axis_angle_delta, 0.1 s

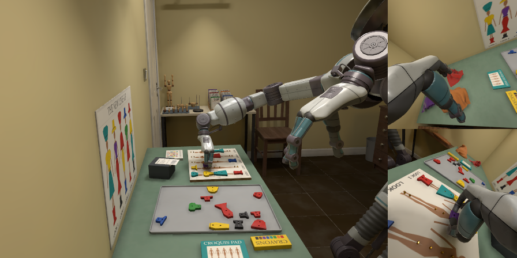R 695 -432 26, -1 4 -100, 0 100 4, 7, tips 24 39 132, 26 77 135, 9 56 79. L 499 416 403, 2 1 -100, -94 -35 -3, 119, tips 22 14 152, 30 -130 154, 6 -130 154. Base. Camera 783 1053 645, -1 -96 -26, -100 1 -2

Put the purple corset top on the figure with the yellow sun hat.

right position: -0.1 -0.1 -0.2; rotation: 0.00 0.00 -1.00 0.5; gripper: 0.0; thumb: 0.0 0.6 -0.2; index: 0.1 -0.5 -0.2; middle: 0.0 -0.1 0.0
left position: 0.0 0.0 0.0
base: 0.0 0.0 0.0
